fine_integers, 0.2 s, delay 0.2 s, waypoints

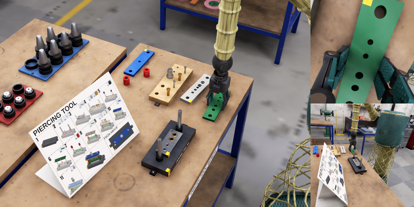R 526 -212 19, 0 0 -100, -94 35 0, 56. Base. Camera 651 1275 1387, 8 -73 -68, -99 -10 0
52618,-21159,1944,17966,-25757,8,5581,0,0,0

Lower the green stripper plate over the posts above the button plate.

53509,-20060,6944,19662,-24425,96,4567,67,3,2
